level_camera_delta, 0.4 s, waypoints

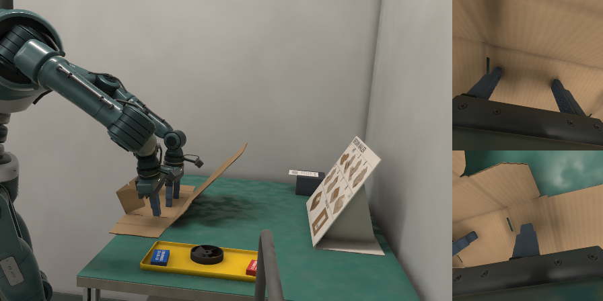R -182 455 1341, 16 96 21, -18 24 -95, 0. L -156 476 1541, 0 100 0, -14 0 -99, 89. Base. Camera 1251, 1 19 98, 100 -6 0

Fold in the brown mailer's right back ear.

R557501436520518496500 L499508500500498500501 B500500500
